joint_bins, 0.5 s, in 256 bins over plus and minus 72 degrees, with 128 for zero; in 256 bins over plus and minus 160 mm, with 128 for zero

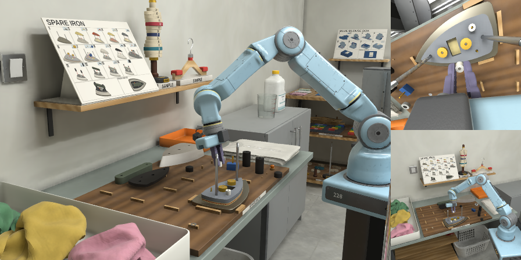R joints 56 43 27 91 -26 71 -147, 486 -302 135, -3 27 -96, 99 11 0, 14. Torso joints 527. Base. Camera 1424 517 513, -69 -69 -22, -70 71 0

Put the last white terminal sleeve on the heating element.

119 140 128 117 121 129 123 35 128 128 128 128
